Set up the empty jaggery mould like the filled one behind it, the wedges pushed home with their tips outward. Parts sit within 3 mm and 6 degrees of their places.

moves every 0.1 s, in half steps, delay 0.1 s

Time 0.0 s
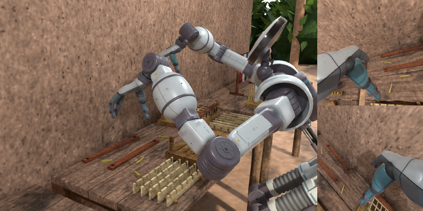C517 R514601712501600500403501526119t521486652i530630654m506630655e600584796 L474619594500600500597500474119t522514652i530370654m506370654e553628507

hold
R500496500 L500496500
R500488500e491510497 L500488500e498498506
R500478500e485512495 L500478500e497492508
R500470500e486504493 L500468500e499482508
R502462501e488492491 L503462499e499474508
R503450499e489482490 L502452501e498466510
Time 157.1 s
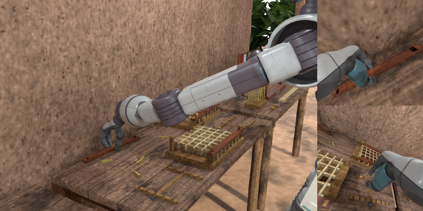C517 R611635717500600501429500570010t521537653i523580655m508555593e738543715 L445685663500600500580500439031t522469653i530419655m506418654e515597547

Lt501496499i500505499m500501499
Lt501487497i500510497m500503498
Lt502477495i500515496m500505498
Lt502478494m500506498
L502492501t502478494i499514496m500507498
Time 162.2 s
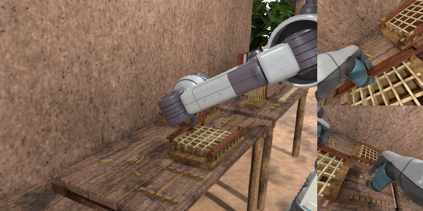C517 R611635717500600500429500570010t521537653i523580655m508555593e738543715 L544660678513599493582485445026t521466653i530420654m506419654e520600557

L503506497509502516500
L503504499507500511500
L500502500
hold
hold
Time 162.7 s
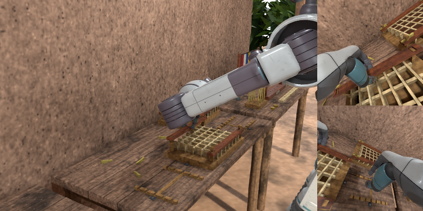C517 R611635717500600500429500570010t521537653i523580655m508555593e738543715 L544662678500600501583500444026t521466653i530420654m506419654e520603555

hold
L500508500501502503500
L500520500502502505500
L501530498e505508498
L500530500e504508499
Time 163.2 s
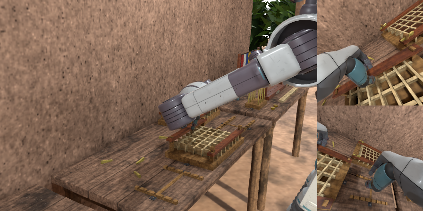C517 R611635717500600500429500570010t521537653i523580655m508555593e738543715 L544664678498600502583503444026t521466653i529420654m506419654e521603555

L498522499e504506499
L500518500e503508499
L500508500e501504498
Le501502498
hold
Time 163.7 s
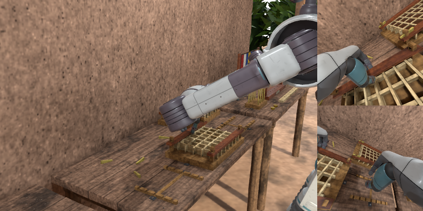C517 R611635717500600500429500570010t521537653i523580655m508555593e738543715 L544668678498600502583503444026t521467653i529420654m506419654e522605555

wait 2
Rt500499500i500501500 Lt500489498i500508498m500504499
Lt500501500i500501500m500501500
Li500499500m500499500
hold
Lt500500499i500499500m500499500
L500502500500498500500t500501500i500499500m500499500
Lt500505500i500495500m500494500
L500502500t500510501i500490500m500490500
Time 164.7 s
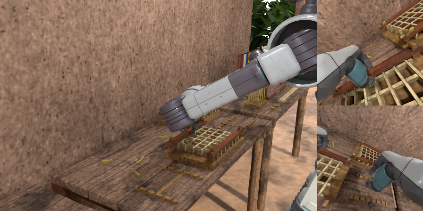C517 R611635717500600500429500570011t521536653i523580655m508555593e738543715 L544668678498600502583503444031t521469652i530417655m506417655e522605555

Lt500511501
Lt500511501
hold
Lt500506500
hold
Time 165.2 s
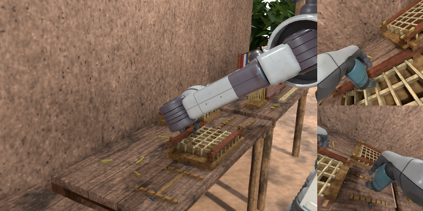C517 R611635717500600500429500570011t521536653i523580655m508555593e738543715 L544668678498600502583503444051t521479653i530408655m506408655e522605555

L500500500
L499490497t501502500
L498476495t501500500
L496464488t500496500
L492458474t500494500e480478478
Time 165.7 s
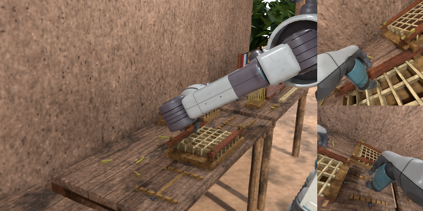C517 R611635717500600500429500570011t521536653i523580655m508555593e738543715 L544665678498600502583503444054t522482653i530408655m506408655e521605554

R494502494 L485448458e471470462
R480502484 L478432443e466464447
R458506470 L473422428e463460431
R437512458 L469414414e462454418
R417518442 L465414402498502499500e463450404
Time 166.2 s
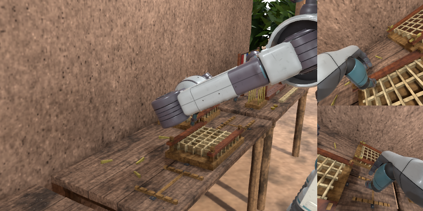C517 R605636713500600500429500570011t521536653i523580655m508555593e735548716 L539650664498600503583504444049t522477653i530408655m506408655e514597543

R402522430 L460424392498504499500e468450388
R390526422 L457442384499506497500e476452372
R385526418 L455458377499508497500e485452359
R385526418502502501500 L453476370496508499500e498454348
R387524419 L452490368496510499500e510454342
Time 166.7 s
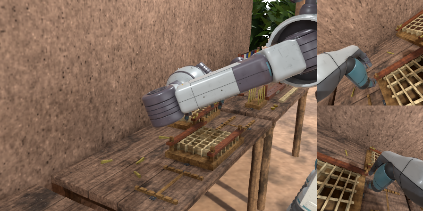C517 R579642695500600500429500570011t521536653i523580655m508555593e710580720 L529634636498600503580503441048t522477653i530408655m506408655e507585514

R387524419e356596475 L454496368499510497500e524450339
R387526419e357584467 L454502368499510497500e535446338
R385524418e359574460 L454500368499510497500e546442342
R387526419502500501500e364566453 L454500368499510497500e557438348
R387526419e368556448 L454500368499510497500e568434354
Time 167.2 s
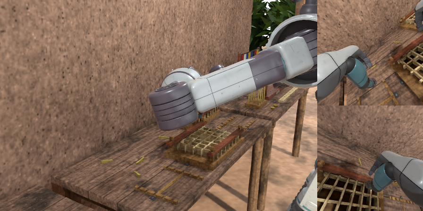C517 R550648675500600500429500571011t521536653i523580655m508555593e674604714 L517634603499600501575501434048t522477653i530408655m506408655e514572474

R386526421e372546441 L453498370498510499500e574430365
R386526421e376538436 L453500370498510499500
R388526421e381532434 L453502370
R388526421501500503500e385524429 L455502373501504498500
R387528419e389518426 L457502378
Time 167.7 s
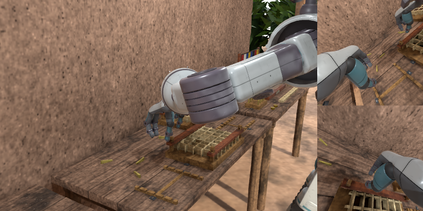C517 R522655655500600501429499571011t521536653i523580655m508555593e640616699 L505634570499600500570500428048t522477653i530408655m506408655e533555441

R386524421e394510423 L462500393500502500500
R392528423501498503500e400508419 L469504408
R401536432e415506423 L475504429
R416552444501500503500e436508430 L480502448
R442568462e461514443 L488502468
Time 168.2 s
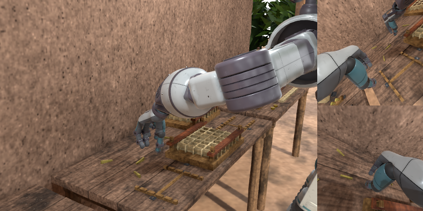C517 R495662635500600502429498570011t521536653i523580655m508555593e614618679 L497634547500600500569501427048t522477653i530408655m506408655e550543425

R469570480e486518463 L495500485
R489562494e505518481
R499548502e512514491
R501528504
hold
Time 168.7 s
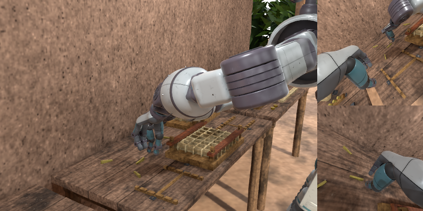C517 R488676631499600502429498571011t521536653i523580655m508555593e608621669 L496634544500600500569500427048t522477653i530408655m506408655e553541423

hold
hold
hold
hold
R491518490t500503500i500496500
R483534483499498502500t500505500i500495500
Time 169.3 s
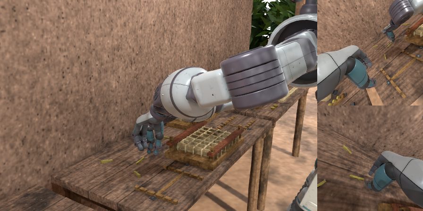C517 R488677631499600502429497571011t521536653i523580655m508555593e609622669 L496634544500600500569500427048t522477653i530408655m506408655e553541423

R483544481i500494500
R490540492501500503500t500504500i501494500
R495530496t500504500i501494500
R498518499t500504500i501494500
R500506500t500504500i501494500
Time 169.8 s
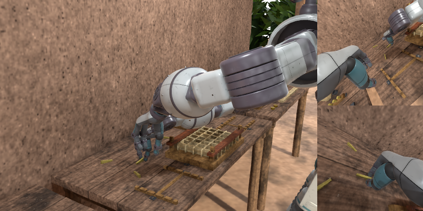C517 R485686628498600502429497570000t521542653i524571655m508555593e608625664 L496634544500600500569500427048t522477653i530408655m506408655e553541423

Rt500504500i500494500
Rt500503499i500496498
Rt501507497i502491496m500500497
Rt502512495i503486494m500499496
Rt502513496m500500496
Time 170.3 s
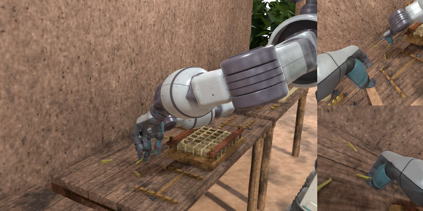C517 R485686628497600502429497570000t521544653i525568655m508555591e608625664 L496635544500600500569500427048t522477653i530408655m506408655e553541423

Rm500500496
Rm500500496
Rm500500496
R499494502m500500496
R499478502e494488511
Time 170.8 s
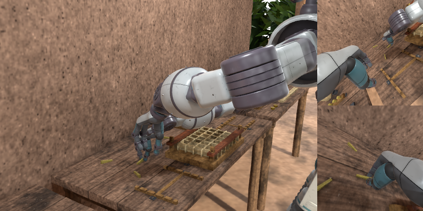C517 R485686628497600502429497570000t521545653i526567655m508554584e608625664 L496634544500600500569500427048t522477653i530408655m506408655e553541423

R501452503m501500496
R505430504
R517416511
R533406520m500501498e511476546
R554406539
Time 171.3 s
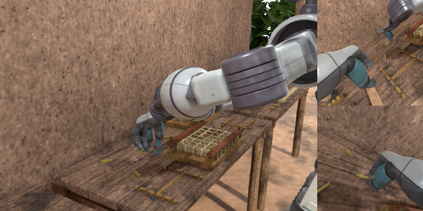C517 R488672630497600502429496570000t521545653i526567655m509555580e608622668 L496634544500600500569500427048t522477653i530408655m506408655e553541423

R578422554
R598450565e576494578
R607476569499500496500e590496579
R605490568e594496570
R596500563e593498561
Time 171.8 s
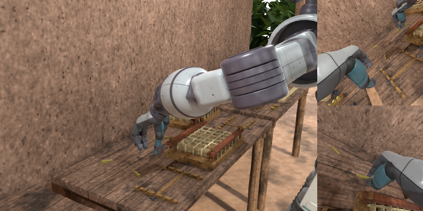C517 R509657644497600502429496570000t521545653i526567655m509556579e623618686 L496634544500600500569500427048t522477653i530408655m506408655e553541423

R583502553499500497500e583496551
R570504547e572494543
R554504539t503513496e559492532
R543516528
R528522517
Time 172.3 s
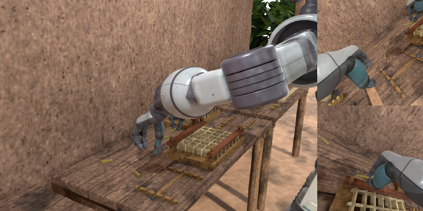C517 R527658655498600502429497570000t521545653i526567655m509556579e643617698 L496634544500600500569500427048t522477653i530408655m506408655e553541423

R512524507
R502518501
hold
hold
hold
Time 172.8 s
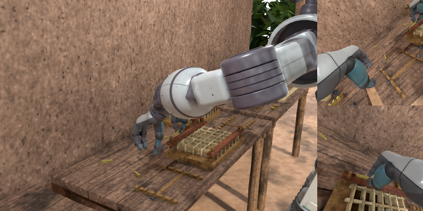C517 R530662657498600502429498570000t522545653i526567655m509556579e648618699 L496634544500600500569500427048t522477653i530408655m506408655e553541423

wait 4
R501510496500502500500
R502520490502504501500
R500522487
R495514490
R494508494
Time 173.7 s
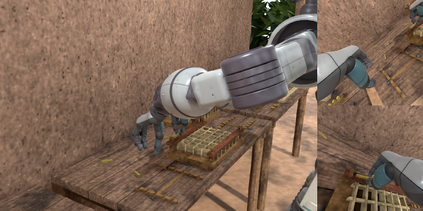C517 R530664655498600503430497571000t522545653i526567655m509556579e647620697 L496634544500600500569500427048t522477653i530408655m506408655e553541423

R495506492
R495504492
R495502492
R495502492
R495500490
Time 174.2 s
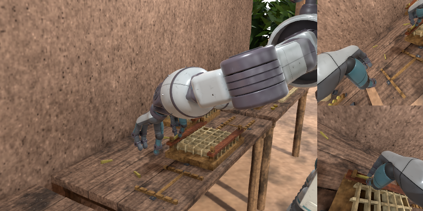C517 R528666653498600503430497571000t522545653i526567655m509556579e645621696 L496634544500600500569500427048t522477653i530408655m506408655e553541423

R495500492
R496500494
R498500495t504513496
Re497494503
hold
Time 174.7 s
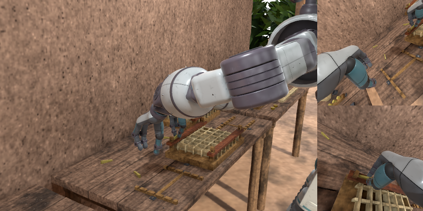C517 R528666652498600503430497571000t521545652i526568655m509556579e644622695 L496634544500600500569500427048t522477653i530408655m506408655e553541423

hold
hold
hold
Rt504509498i501490497
Rt501503499i500497499
Rt500499500i500500499
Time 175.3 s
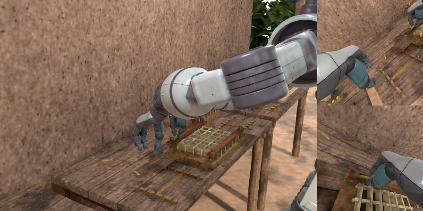C517 R528666652498600503430497571000t521545653i525568655m509556579e644621695 L496634544500600500569500427048t522477653i530408655m506408655e553541423

R499500497i500500499
Rt500499500i501500500
Rt500499500i500501500
Rt501497500i500502500
Rt501493500i499509500m500499504
Rt500492500i498510500m500500507
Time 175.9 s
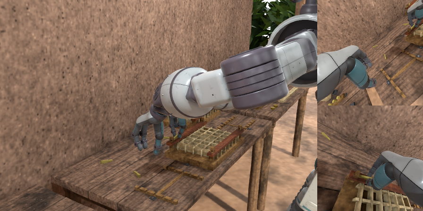C517 R527666652498600503430497571000t521543653i525571655m509556579e644621695 L496634544500600500569500427048t522477653i530408655m506408655e553541423

Rt500495500i498507500m500500507
Rm499500508
Rm499499506
R501500503m500499505
R507500509500498500500m500500503
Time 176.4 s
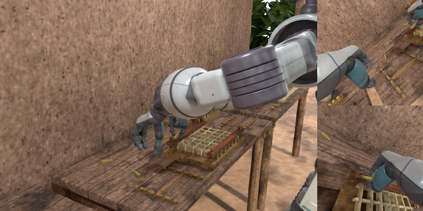C517 R527666652498600503430497571011t521536653i523580655m508554590e644621695 L496634544500600500569500427048t522477653i530408655m506408655e553541423

R517498517500496500500
R527498520500494500500
R531496515500494500500
R530498500
R523498483
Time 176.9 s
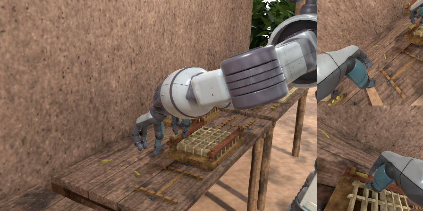C517 R532665655498600503428497569011t521535653i523580655m508554592e650619699 L496634544500600500569500427048t522477653i530408655m506408655e553541423

R509500476
R494498475
R485500476e472504488
R484502475e472504488
R483502477
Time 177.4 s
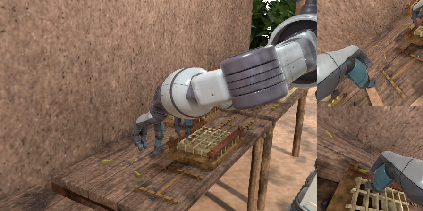C517 R534665651498600503428497569012t521535653i523582655m508554592e649621697 L496634544500600500569500427048t522477653i530408655m506408655e553541423

R486502480
R488504481i500498500
R491508484
R492508487i500497499
hold
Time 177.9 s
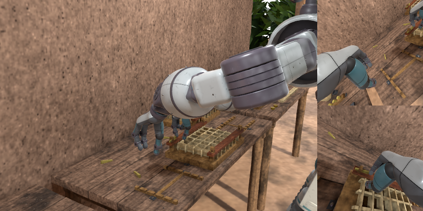C517 R531666647498600503428496569013t521535653i523582655m508554593e645622695 L496634544500600500569500427048t522477653i530408655m506408655e553541423

R496502494i500496499
hold
hold
Ri500497499
hold
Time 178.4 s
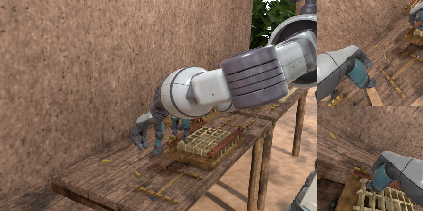C517 R531666646498600503428496569012t521535653i523581655m508554593e645623694 L496634544500600500569500427048t522477653i530408655m506408655e553541423

hold
R496500494i500497500
R496500492
R496502492
Ri501496499
hold
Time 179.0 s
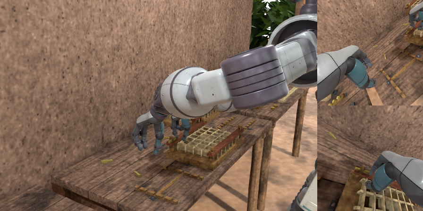C517 R531667646498600503428496569012t521535653i523581655m508554593e645623694 L496634544500600500569500427048t522477653i530408655m506408655e553541423

hold
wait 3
Lt500501500i500498500m500501500
Lt499509502i498489502m500512493
Lt499521502i495476501m501527475
Lt500529500i494473499m502534453
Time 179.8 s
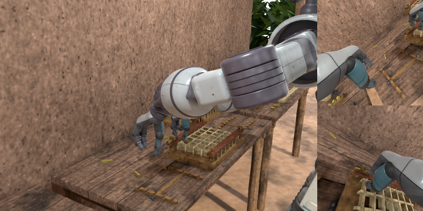C517 R531667646498600503428496569011t521535653i523580655m508554593e645623694 L496634544500600500569500427054t521482654i528400656m506416650e553541423

Lt501523498i494476496m502523450
Lt501517497m501509471
Lm501501487
Lt500504499m501500495
Ri500498500
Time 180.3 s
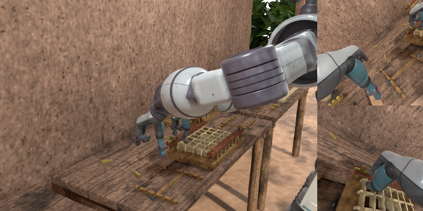C517 R531667646498600503428496569011t521535653i523580655m508554593e645623694 L496634544500600500569500427085t522513652i521371653m508446595e553541423

hold
hold
R501502498 Lt500495501i500506501
R504500501 Lt500492502i500510502
R507496505 Lt500490501i500511501
R506490506 Lt500489500i500511500
